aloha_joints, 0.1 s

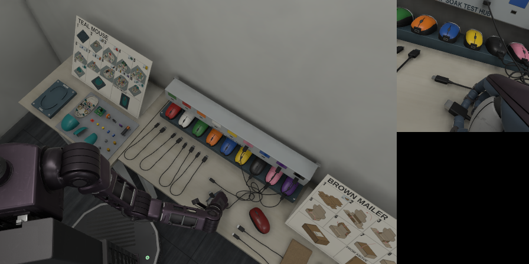R joints -8 12 107 64 48 -72 -52, 62 -535 -3, 35 20 -91, 50 -87 0, 4, tips 16 27 90, 16 50 91, 6 37 57, -8 34 51, -16 29 49. Torso joints 798. Base. Camera -248 -398 1293, 43 -9 -90, -16 -99 2
[-0.138, 0.212, 1.875, 1.121, 0.846, -1.253, -0.905, 0.05, 0.016, 0.027, 0.090, 0.016, 0.050, 0.091, 0.006, 0.037, 0.057, -0.008, 0.034, 0.051, -0.016, 0.029, 0.049, 0.798, 0.000, 0.000, 0.000]

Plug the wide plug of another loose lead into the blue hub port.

[-0.154, 0.197, 1.847, 1.172, 0.863, -1.265, -0.859, 0.00, 0.017, 0.048, 0.077, 0.019, 0.030, 0.077, 0.006, 0.037, 0.057, -0.008, 0.034, 0.050, -0.015, 0.030, 0.049, 0.798, 0.000, 0.000, 0.000]
